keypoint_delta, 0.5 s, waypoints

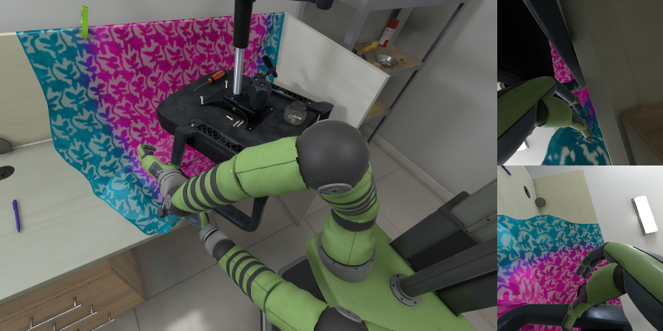R -213 595 508, -2 57 82, -86 -43 28, 79, tips 15 -6 144, 23 87 144, 6 88 144. L -187 753 400, -96 21 18, -16 14 -98, 0, tips 18 -30 147, 23 -45 144, 8 -40 143. Camera 785, 8 76 65, 99 -11 0

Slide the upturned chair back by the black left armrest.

R524541547495493508498501498t500500500i500500500m500500500 L500500500500500499500500499t500462493i494521489m497511494
